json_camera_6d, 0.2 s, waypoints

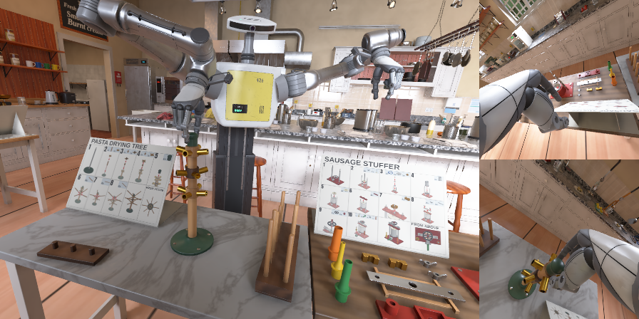R -138 -68 645, -5 94 34, -31 31 -90, 24, tips 14 22 134, 17 79 135, 7 47 80, -11 43 71. L 531 -239 833, -6 96 27, -25 -28 93, 24, tips 14 -23 134, 17 -78 135, 7 -47 80, -11 -43 71. Base. Camera 471, 6 -96 -27
{"right": {"position": [-0.138, -0.068, 0.645], "rotation": [0.948, 0.151, -0.280, -0.314, 0.307, -0.898], "gripper": 0.024, "thumb": [0.014, 0.022, 0.134], "index": [0.017, 0.079, 0.135], "middle": [0.007, 0.047, 0.080], "ring": [-0.011, 0.043, 0.071]}, "left": {"position": [0.531, -0.239, 0.833], "rotation": [-0.965, 0.015, -0.261, -0.255, -0.280, 0.926], "gripper": 0.024, "thumb": [0.014, -0.023, 0.134], "index": [0.017, -0.078, 0.135], "middle": [0.007, -0.047, 0.080], "ring": [-0.011, -0.043, 0.071]}, "base": [0.000, 0.000, 0.000]}

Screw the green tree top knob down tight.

{"right": {"position": [-0.138, -0.069, 0.644], "rotation": [0.990, 0.090, -0.108, -0.132, 0.324, -0.937], "gripper": 0.018, "thumb": [0.014, 0.026, 0.134], "index": [0.017, 0.074, 0.135], "middle": [0.007, 0.047, 0.080], "ring": [-0.011, 0.043, 0.071]}, "left": {"position": [0.531, -0.239, 0.833], "rotation": [-0.965, 0.016, -0.261, -0.255, -0.280, 0.926], "gripper": 0.024, "thumb": [0.014, -0.023, 0.134], "index": [0.016, -0.079, 0.135], "middle": [0.007, -0.047, 0.081], "ring": [-0.011, -0.043, 0.071]}, "base": [0.000, 0.000, 0.000]}
